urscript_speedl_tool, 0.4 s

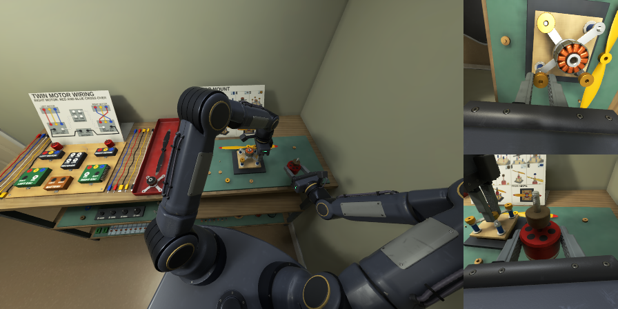R 276 585 388, -26 26 93, 96 0 27, 57. L 132 601 461, 0 100 0, -8 0 100, 22. Base. Head 20 52. Camera 717, 0 79 62, 100 0 0

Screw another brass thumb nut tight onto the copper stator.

speedl(in_tool([0.000, 0.000, 0.000, 0.00, 0.00, 0.00]), a=5) # right
rq_move(145) # right
speedl(in_tool([-0.001, 0.000, 0.027, 0.00, 0.00, 0.00]), a=5) # left
rq_move(255) # left
set_base([0.000, 0.000, 0.000])
set_head([0.00, 0.00])
